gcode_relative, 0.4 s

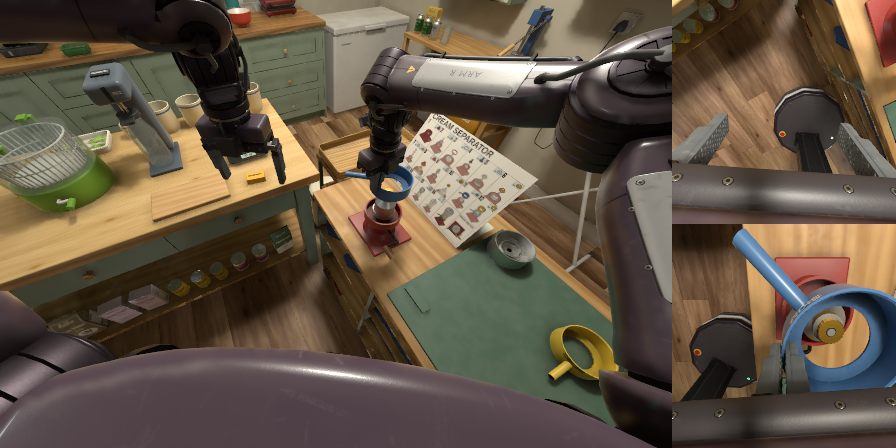R 585 -44 252, 0 0 -100, 63 -78 0, 3. L 462 223 373, 0 0 -100, 0 -100 0, 110. Base. Camera 130 11 691, 58 7 -81, 12 -99 0

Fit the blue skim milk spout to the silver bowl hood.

T1 G91 G1 X-0.3 Y-0.2 Z-6.0 A0.0 B0.0 C0.0 S0.1
